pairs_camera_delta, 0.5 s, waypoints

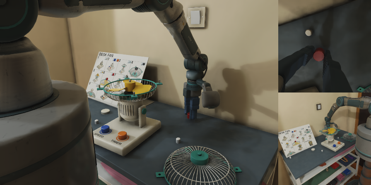R 241 107 973, 3 94 34, 26 32 -91, 30. Base. Camera 464, -4 -94 -33

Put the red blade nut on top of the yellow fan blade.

position x=-78 y=-151 z=-62 rotation rx=-0.4 ry=-12.2 rz=-4.4 grip=-30
